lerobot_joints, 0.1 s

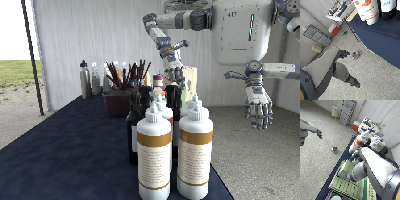R joints 53 98 -89 137 71 -22 13, 285 -197 950, -8 21 -97, 84 54 4, 25, tips 16 19 124, 15 73 125, 6 45 62, -10 43 56, -22 41 51. L joints 11 37 -82 128 -21 -97 95, 242 82 822, 0 0 -100, -97 -24 0, 96, tips 15 12 123, 21 -106 124, 4 -106 125, -13 -107 122, -28 -104 102. Torso joints 646. Camera 1011 18 1079, -87 -43 -25, -45 89 -1
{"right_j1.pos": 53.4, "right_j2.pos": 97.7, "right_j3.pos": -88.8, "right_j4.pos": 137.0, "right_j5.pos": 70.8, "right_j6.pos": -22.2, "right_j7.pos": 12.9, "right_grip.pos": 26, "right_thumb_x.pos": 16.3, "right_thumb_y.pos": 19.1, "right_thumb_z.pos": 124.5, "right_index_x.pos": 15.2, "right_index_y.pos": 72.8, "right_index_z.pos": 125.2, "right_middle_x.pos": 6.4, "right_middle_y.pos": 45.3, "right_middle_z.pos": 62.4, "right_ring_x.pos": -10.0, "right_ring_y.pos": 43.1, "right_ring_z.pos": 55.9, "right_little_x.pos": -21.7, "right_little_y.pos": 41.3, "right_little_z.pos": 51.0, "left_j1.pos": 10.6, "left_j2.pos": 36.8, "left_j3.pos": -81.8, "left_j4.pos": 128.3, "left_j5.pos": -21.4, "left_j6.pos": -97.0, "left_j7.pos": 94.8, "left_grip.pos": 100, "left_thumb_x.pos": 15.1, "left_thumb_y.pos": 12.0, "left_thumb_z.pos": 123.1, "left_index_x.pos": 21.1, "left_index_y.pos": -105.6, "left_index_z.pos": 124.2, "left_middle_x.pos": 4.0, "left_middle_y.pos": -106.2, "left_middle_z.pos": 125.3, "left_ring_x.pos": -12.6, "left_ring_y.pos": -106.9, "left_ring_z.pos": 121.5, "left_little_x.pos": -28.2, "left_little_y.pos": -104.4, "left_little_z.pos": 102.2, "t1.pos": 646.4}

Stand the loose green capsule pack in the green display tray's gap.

{"right_j1.pos": 52.3, "right_j2.pos": 96.0, "right_j3.pos": -90.4, "right_j4.pos": 135.4, "right_j5.pos": 66.8, "right_j6.pos": -20.4, "right_j7.pos": 15.1, "right_grip.pos": 10, "right_thumb_x.pos": 17.2, "right_thumb_y.pos": 28.6, "right_thumb_z.pos": 122.6, "right_index_x.pos": 16.2, "right_index_y.pos": 63.5, "right_index_z.pos": 123.5, "right_middle_x.pos": 6.4, "right_middle_y.pos": 45.3, "right_middle_z.pos": 62.4, "right_ring_x.pos": -10.1, "right_ring_y.pos": 43.4, "right_ring_z.pos": 55.7, "right_little_x.pos": -21.0, "right_little_y.pos": 40.5, "right_little_z.pos": 51.7, "left_j1.pos": 10.6, "left_j2.pos": 36.8, "left_j3.pos": -81.8, "left_j4.pos": 128.3, "left_j5.pos": -21.4, "left_j6.pos": -97.0, "left_j7.pos": 94.8, "left_grip.pos": 100, "left_thumb_x.pos": 15.1, "left_thumb_y.pos": 12.0, "left_thumb_z.pos": 123.1, "left_index_x.pos": 21.1, "left_index_y.pos": -105.6, "left_index_z.pos": 124.2, "left_middle_x.pos": 4.0, "left_middle_y.pos": -106.2, "left_middle_z.pos": 125.3, "left_ring_x.pos": -12.6, "left_ring_y.pos": -106.9, "left_ring_z.pos": 121.5, "left_little_x.pos": -28.2, "left_little_y.pos": -104.4, "left_little_z.pos": 102.2, "t1.pos": 646.4}
